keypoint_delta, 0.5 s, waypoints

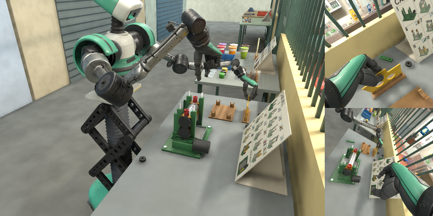R 145 285 840, -1 100 -1, 65 1 76, 21, tips 15 22 125, 15 71 125, 7 44 74, -10 40 66, -21 39 60. L 503 586 1305, -7 96 -26, -86 8 50, 0, tips 16 -39 124, 22 -54 126, 4 -53 124, -13 -49 122, -27 -50 109. Base. Camera 706, 0 44 90, 100 1 0

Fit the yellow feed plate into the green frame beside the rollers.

R500500500503500503497500496t500500500i500500500m500500500r500500500l500500500 L500492500497500502504499498t502482493i499513495m500501499r501504499l500500500 B500500500
